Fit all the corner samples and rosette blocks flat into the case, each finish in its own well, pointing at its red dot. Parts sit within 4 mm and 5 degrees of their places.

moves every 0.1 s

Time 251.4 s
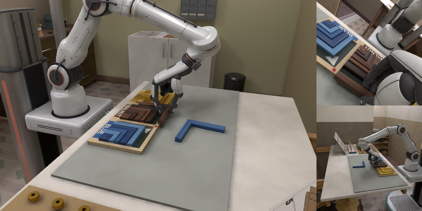C525 R511611475504600499404504527013t521550676i534584678m509584677r485561579l469560572e448516501

R498501500500501499500t500499500i500501500m500501500
R498500500t500499500m500501500
Rt500499500i500502500m500502500
Rt500498500i500502500m500502500
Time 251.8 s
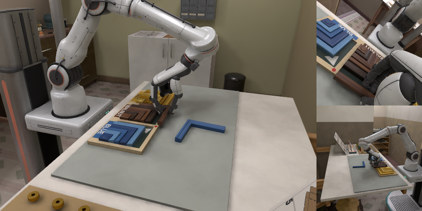C525 R511612475505600499404505528018t521547676i534586678m509586678r485561579l469560572e447516501

hold
R499500500m500502500
Rm500501500
Rm500501500
Rr501500500l499500500
R500498499501500503500
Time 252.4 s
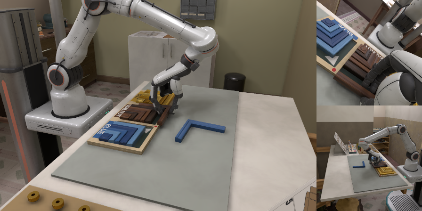C525 R511612475505600499404505528020t521546676i534588678m509587677r486561579l468560572e447516501

R501496499502500508500
R502495499504500511500i500501500m500501500r500498503l501498503
R501495499504500513500t500499500r499497509l501499505
R499496500503501511500r499499507l501499506
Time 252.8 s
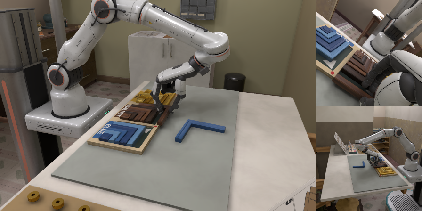C525 R510610474489599504405489528021t521546676i534588678m509588677r486558583l468558575e456522498

R495499503502501506500t500499501r500499504l502496505
R490500504t500499501r500500503l502497505
R488499504l501498504
R488499505r500500503
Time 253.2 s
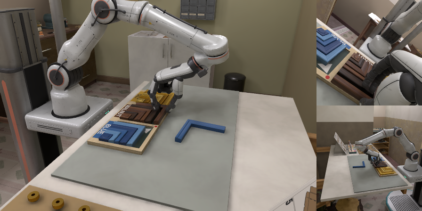C525 R506610476484599506405483528023t521544677i534589678m509588677r486558590l470555582e456522498

R489499505r500500503l500500502
R492499504r500500503l501501502
R494499503
Rr500499501
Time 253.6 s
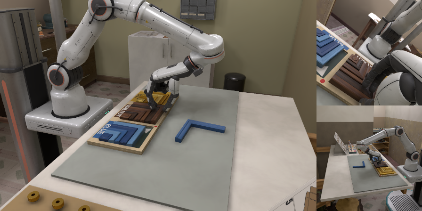C525 R504610478484599506405483528025t521543677i534589678m509589677r486558593l470556584e453520499

R500500500
hold
Rr500500501
R499499500
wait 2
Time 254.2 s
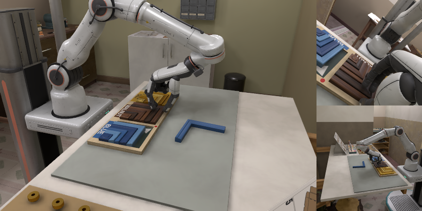C525 R504610478484599506406483528024t521544677i534589678m509589677r486557594l470556584e453520499

R499498500
R499496500
R499493500
R500490500t500499500i500501500m500502501
